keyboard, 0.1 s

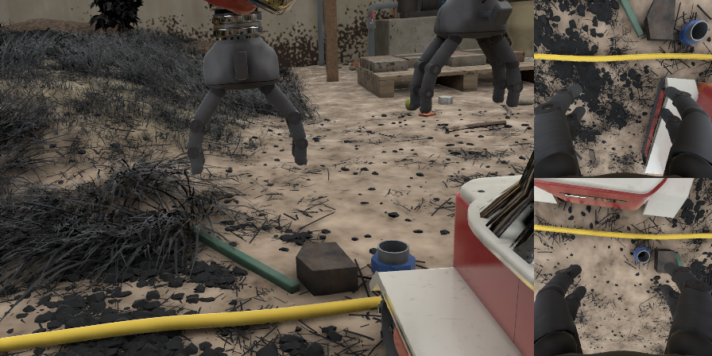R 285 129 757, -3 100 3, -99 -2 -13, 117, tips 18 -67 147, 18 66 147, -18 66 147, -18 -66 147. L -36 164 641, 0 100 0, 100 0 6, 117, tips 18 67 147, 18 -66 147, -18 -66 147, -18 66 147. Camera 448, -2 29 96, 100 7 0

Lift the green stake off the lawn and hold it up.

R> a2 f13 w2 i1 q5 j1 x26 thumb 0 14 2 index 0 -20 2 middle 0 -20 2 ring 0 20 2 L> a1 f13 w16 q3 x17 thumb 0 -2 0 index 0 4 0 middle 0 4 0 ring 0 -4 0
